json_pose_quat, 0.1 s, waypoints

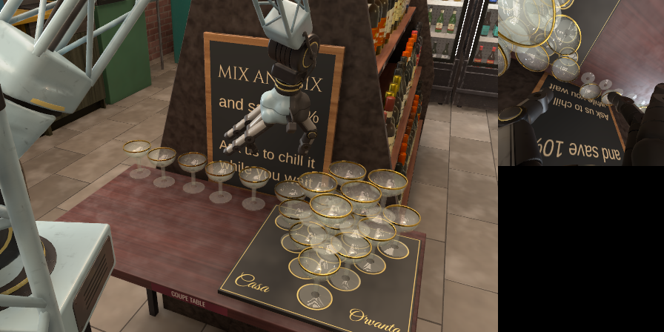R 629 -384 243, 26 6 -96, -10 99 4, 101, tips 0 -64 176, 30 125 157, 0 60 178, -30 123 159. Base. Camera -348 -346 721, 88 3 -48, 4 -100 2
{"arm": {"position": [0.629, -0.384, 0.243], "rotation": [0.135, -0.046, 0.989, 0.026], "gripper": 0.101, "thumb": [0.000, -0.064, 0.176], "index": [0.030, 0.125, 0.157], "middle": [0.000, 0.060, 0.178], "ring": [-0.030, 0.123, 0.159]}, "base": [0.000, 0.000, 0.000]}

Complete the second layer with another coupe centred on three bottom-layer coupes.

{"arm": {"position": [0.670, -0.361, 0.216], "rotation": [0.170, -0.091, 0.981, 0.028], "thumb": [0.000, -0.063, 0.176], "middle": [0.000, 0.061, 0.177], "ring": [-0.030, 0.126, 0.156]}, "base": [0.001, 0.000, -0.001]}
